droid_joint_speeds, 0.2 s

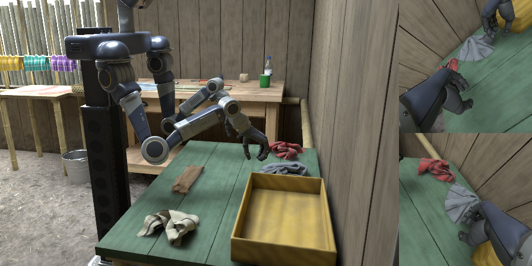R joints 21 40 -48 86 31 -76 6, 554 -63 89, -6 4 -100, 89 45 -3, 24, tips 15 28 124, 21 66 126, 4 67 125, -12 67 121, -27 69 109. L joints -3 13 -4 116 4 -96 3, 443 141 103, -8 -6 -100, -99 11 7, 28, tips 15 -25 124, 21 -68 125, 4 -68 125, -13 -69 122, -28 -71 109. Torso joints 571. Base. Camera 684 -1299 580, -26 92 -30, 96 26 -2

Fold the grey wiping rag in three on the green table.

[0.02, 0.10, 0.00, -0.30, 0.52, 0.22, -0.86, 0.74, 0.000, 0.000, 0.000, 0.000, 0.000, 0.000, 0.000, 0.000, 0.000, 0.000, 0.000, 0.000, 0.000, 0.000, 0.000, 0.00, 0.00, 0.00, 0.00, 0.00, 0.00, 0.00, 0.71, 0.000, 0.000, 0.000, 0.000, 0.000, 0.000, 0.000, 0.000, 0.000, 0.000, 0.000, 0.000, 0.000, 0.000, 0.000, -0.001, 0.000, 0.000, 0.00]
